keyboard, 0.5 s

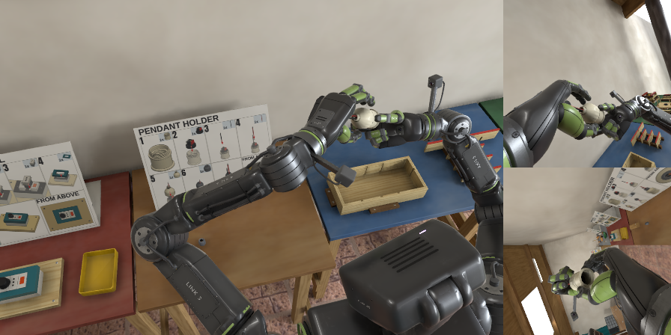R 213 598 561, -64 -61 -47, -77 53 36, 28, tips 15 24 124, 24 68 125, 6 66 125, -10 43 55, -22 42 51. L 191 573 542, 64 61 47, -25 74 -63, 50, tips 15 -14 125, 23 -80 126, 6 -79 125, -10 -40 66, -22 -39 60. Base. Camera 1137, -4 80 60, 100 4 0

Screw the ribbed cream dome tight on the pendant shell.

R> s1 i23 e22 j16 x15 L> k8 q8 l6 x1
